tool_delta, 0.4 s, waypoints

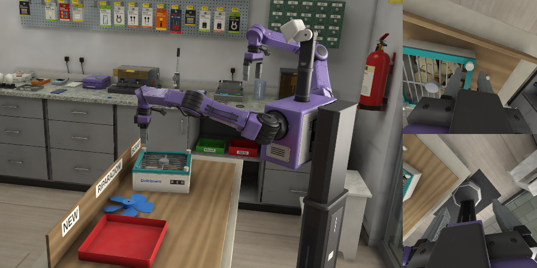R 267 336 2001, 0 100 0, 66 0 75, 94. L -236 617 1798, 0 100 1, 2 -1 100, 36. Base. Camera 787, 1 31 95, 100 -5 0

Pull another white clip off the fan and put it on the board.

R500500500500500500500 L501499508500500500500 B500500500
